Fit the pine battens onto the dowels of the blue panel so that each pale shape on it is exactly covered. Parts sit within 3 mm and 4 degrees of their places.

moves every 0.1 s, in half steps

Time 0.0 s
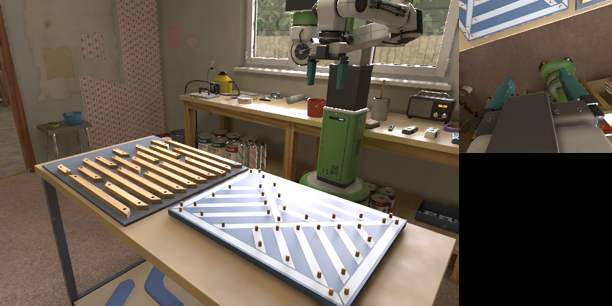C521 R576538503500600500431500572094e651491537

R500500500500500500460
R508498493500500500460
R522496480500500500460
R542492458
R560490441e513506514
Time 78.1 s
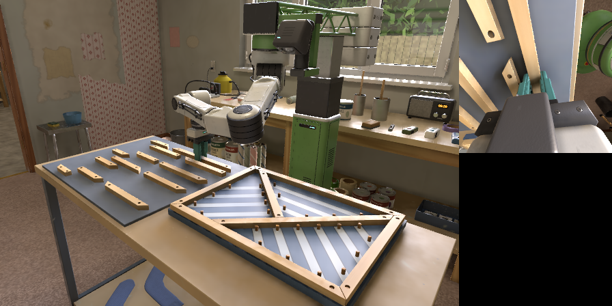C521 R472615537500600500567500574021e512558465

R507434475500490500500
R516428449500478500500
R527448412500456500500
R536478385500436500500
R539494372500422500500e660494493
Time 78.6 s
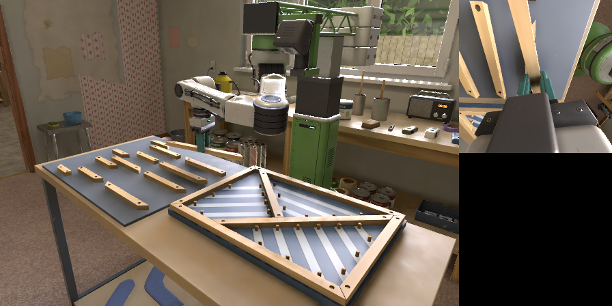C521 R477600520500600500542500591021e533551460

R539498372498412499500e648492504
R540500373498406499500e631496516
R544500379500404500500e616500524
R547500387500402500500
R554500395498402499500
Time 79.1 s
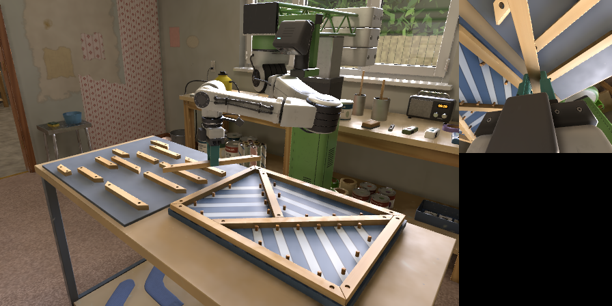C521 R487600490500600501467499594021e567551464

R563500402498402499500
R573498410500402500500e585500541
R584498418500402500500
R593498429498402499500
R606500442498402499500
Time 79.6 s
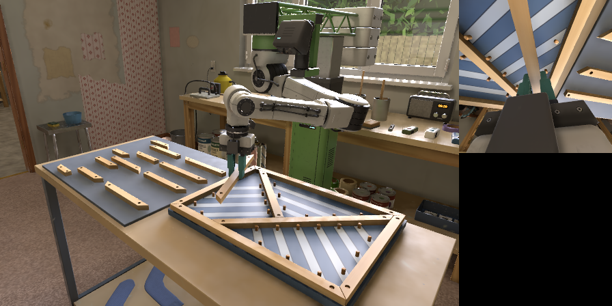C521 R506600466500600501405499532021e590553476

R617500453500404500500e588508573
R627500466500406500500e590480580
R631500477500410500500e589466587
R633500481498420499500e577482590
R629502483500434500500e562500589
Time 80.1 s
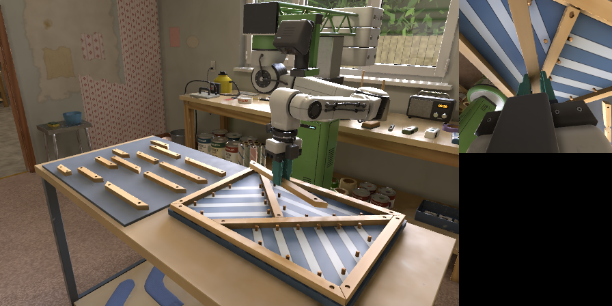C521 R542601455500600500418499443021e613550498

R612508485500454500500e545506575
R592516487501474498500e532504556
R557526492500490497500
R528528497
R508518499500500500500
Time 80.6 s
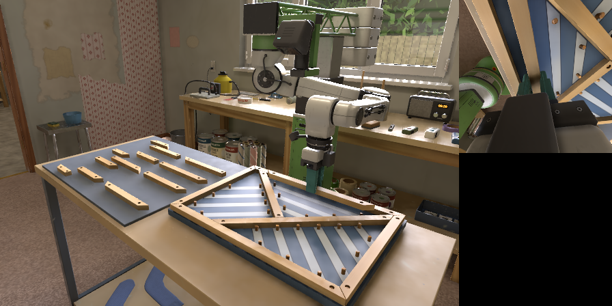C521 R562606453500600500433500426021e620552511

R503506500
R500500500
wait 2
R500502500
R500504500
R502508501
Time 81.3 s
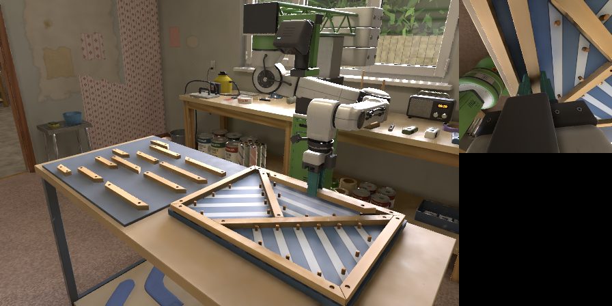C521 R563607453500600500433500426021e620553511

R502510501
R500512500
R498512499
R498512499
R500512500
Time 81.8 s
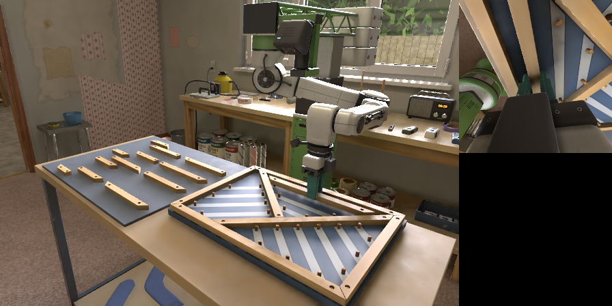C521 R563610453500600500433500426021e620555512

R500512500
R499512502
hold
hold
R500504500500500500510
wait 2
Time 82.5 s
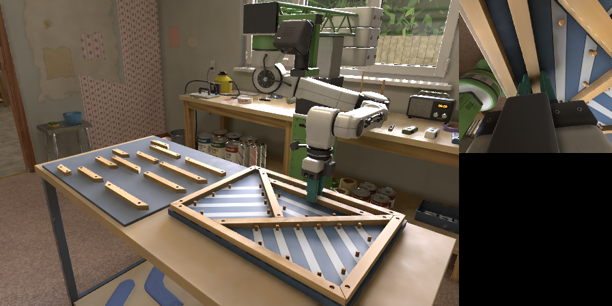C521 R563612453500600500433500426021e620556512

hold
hold
hold
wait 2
R500478503
R495458503500502500500
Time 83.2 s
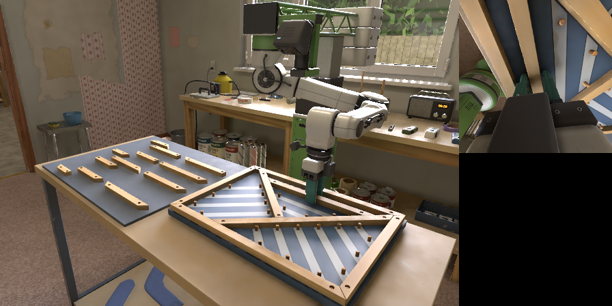C521 R563613453500600500433500426031e620556512

R476444511500518500500e500464484
R448442523500536500500e493460471
R419460537500560500500e481472457
R398484544500580500500e471486443
R396496547500590500500
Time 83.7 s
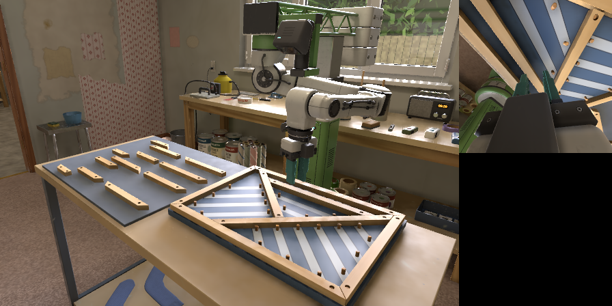C521 R550601458500600500413500452031e617549503

R402498545500594500500
R409498540502594501500
R413500538502594501500e446492436
R416500538500594500500
R419500537500594500500
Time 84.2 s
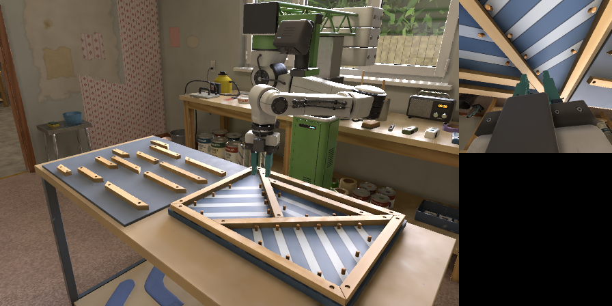C521 R523600470500600500410500543031e603547486

R420500536500592500500
R420500536502592501500e423512443
R419500537502594501500
R416500538500594500500
R413498538499594502500e402506449
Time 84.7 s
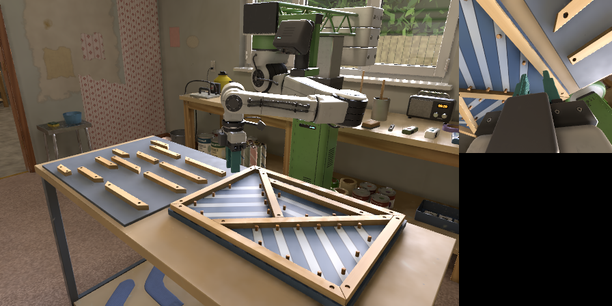C521 R503600479500600500465500594031e582548470

R410498538499592502500e395508454
R405500542500592500500e386502457
R402500545500588500500e378494463
R408500541502574501500e390492473
R420498536502558501500e404478482
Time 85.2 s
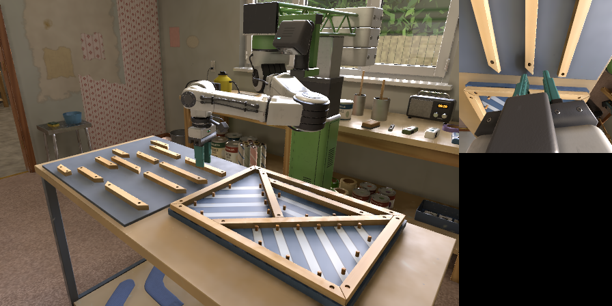C521 R476600491500600500551500586031e552548460

R440498526499538502500e429478489
R459500519499522502500e453490495
R480500509500510500500
hold
hold
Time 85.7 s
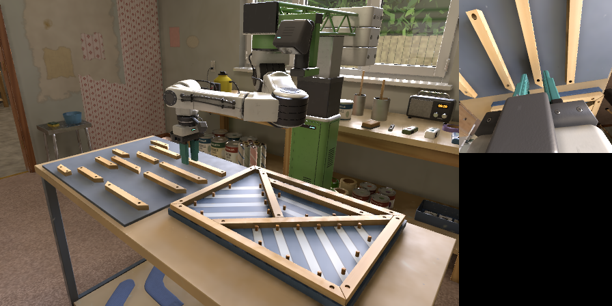C521 R467600495501600500567500574031e540545459

hold
R488504511500500503505
R476510524
R460522537500500500500
R453534542
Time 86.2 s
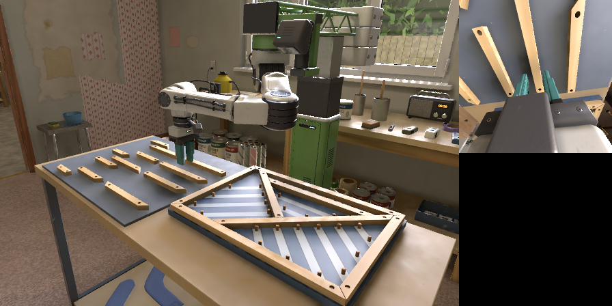C521 R461604501500600500567500574032e534547459

R460546537
R473552524e462526508
R486546514
R496534505
R500518500
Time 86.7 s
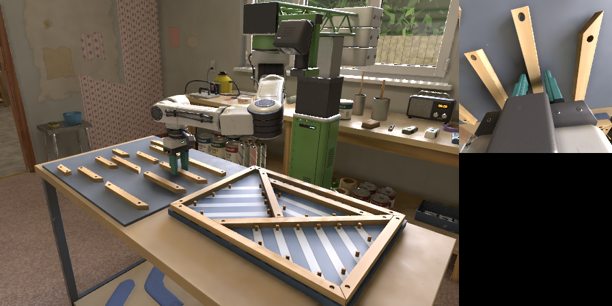C521 R456615505500600500567500574036e525554461

hold
hold
hold
R500500500500500500464
hold
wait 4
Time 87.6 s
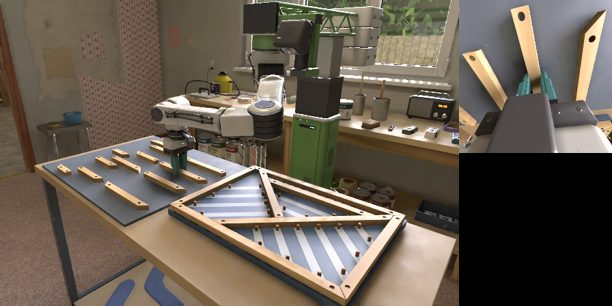C521 R456615505500600500567500574022e526555461

hold
hold
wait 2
R500478500
R501454498500496500500
R511436486500480500500
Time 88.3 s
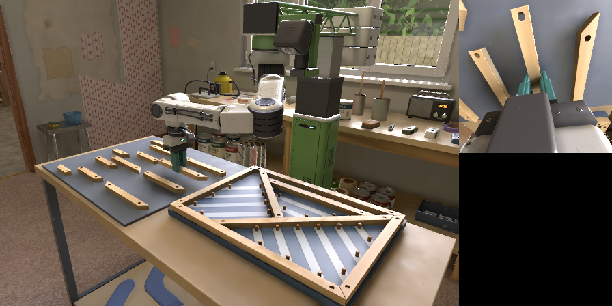C521 R456611505500600500566500575021e525552461

R524432470500458500500
R535448456500432500500e553472491
R540474450501412498500e561484495
R539492449501404498500
R536498452500402500500
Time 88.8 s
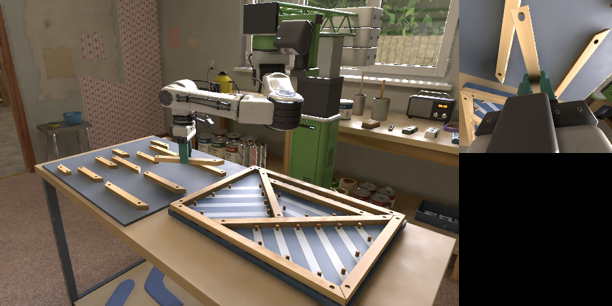C521 R464600494500600501509500600021e539548459

R534500455498402499500
R534498458498402499500e547508505
R533498459500402500500e546506506
R530500460500402500500e546508506
R529502461500402500500e539512509
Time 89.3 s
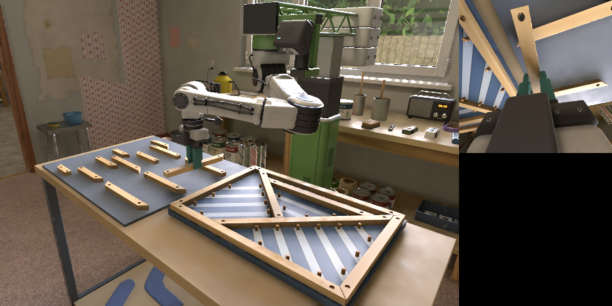C521 R473600483500600500427500569021e552551460

R529500461500402500500e539510509
R530498463500402500500e538510510
R530498463500402500500e535510510
R529500461500402500500e534502509
R530500460500402500500e536478506
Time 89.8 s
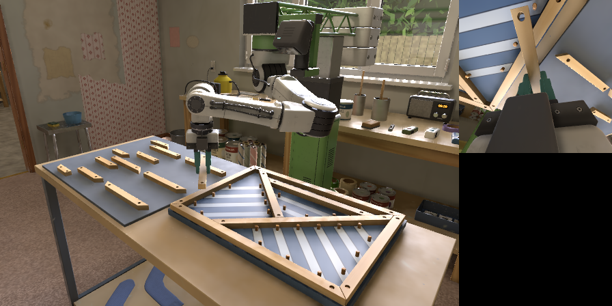C521 R480600473500600500401500486021e562553463

R533498459500402500500e539480509
R533498459500402500500e532496511
R532500457500402500500e531506512
R535500454500402500500e533508514
R540500447500402500500e536512516
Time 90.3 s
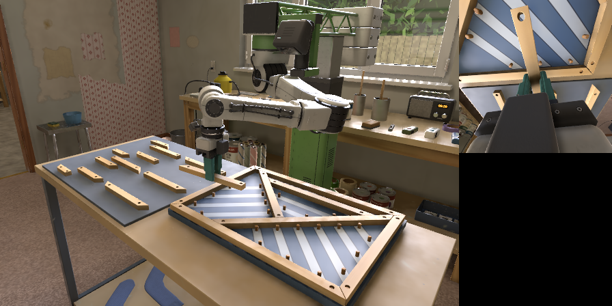C521 R488600462500600500442500419021e571551466

R544502443500406500500e533510516
R547510438498426499500e533508516
R548518441498452499500e529508515
R534526458500476500500
R518528478
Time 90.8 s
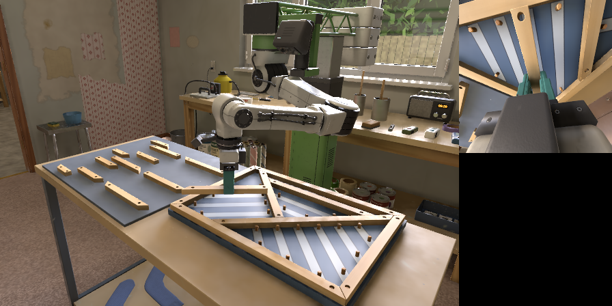C521 R500604447500600500505500400021e579555470

R505518491
R501506498
hold
hold
R500502500500498500500
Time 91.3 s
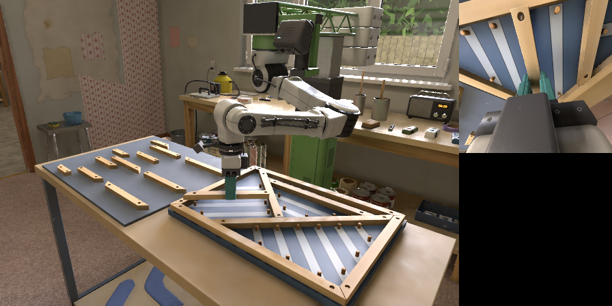C521 R501607446500600500505500400021e580556470

R500506500
R500508500
R502508501
R502510501
R500512500
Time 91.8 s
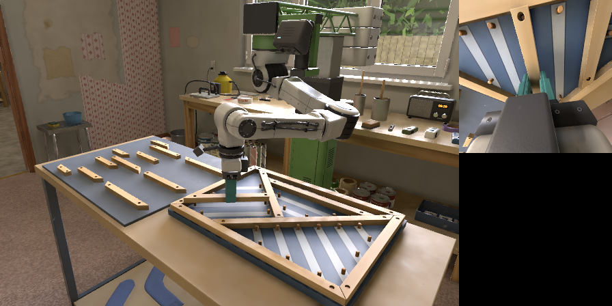C521 R501609446500600500506500400021e580557471

R500514500
R500514500
R502514501
R500512500
hold
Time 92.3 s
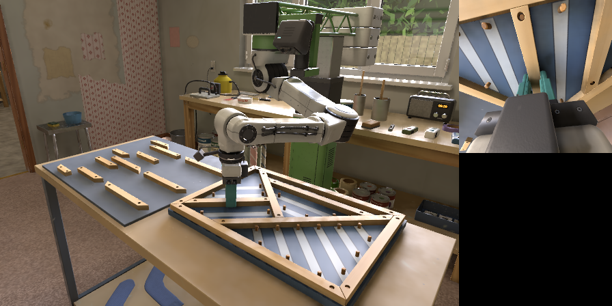C521 R501612446500600500505500400021e580559472

hold
R500502500500500500510
hold
hold
hold
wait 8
